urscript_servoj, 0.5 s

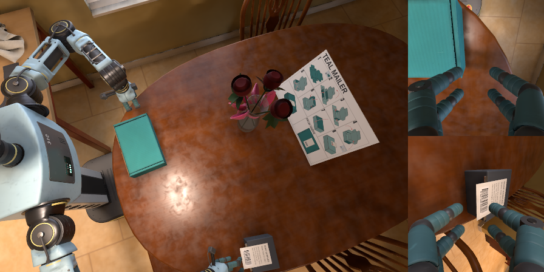R joints 85 91 -102 90 74 -30 22, 537 -579 854, 69 -15 -71, 69 -15 71, 35, tips 18 -26 131, 19 26 131, -19 26 131, -19 -26 131. L joints 73 55 -67 127 87 -102 -21, 379 177 907, 1 0 -100, 0 100 0, 36, tips 19 26 131, 19 -26 131, -19 -27 131, -19 26 132. Torso joints 618. Base. Camera 505 -310 1825, 11 24 -96, 93 -37 1
servoj([1.4913, 1.5917, -1.7815, 1.5738, 1.2852, -0.5211, 0.3921]) # right
rq_move(174) # right
set_thumb([0.018, -0.026, 0.131]) # right
set_index([0.019, 0.026, 0.131]) # right
set_middle([-0.019, 0.026, 0.131]) # right
set_ring([-0.019, -0.026, 0.131]) # right
servoj([1.2684, 0.9673, -1.1736, 2.2142, 1.5136, -1.7833, -0.3694]) # left
rq_move(172) # left
set_thumb([0.019, 0.026, 0.131]) # left
set_index([0.019, -0.026, 0.131]) # left
set_middle([-0.019, -0.027, 0.131]) # left
set_ring([-0.019, 0.026, 0.132]) # left
set_torso([0.618])
set_base([0.000, 0.000, 0.0000])

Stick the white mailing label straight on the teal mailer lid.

servoj([1.4784, 1.5569, -1.7906, 1.5391, 1.2721, -0.4983, 0.4121]) # right
rq_move(171) # left
set_index([0.019, -0.027, 0.131]) # left
set_ring([-0.019, 0.027, 0.132]) # left
set_base([0.000, 0.000, 0.0002])
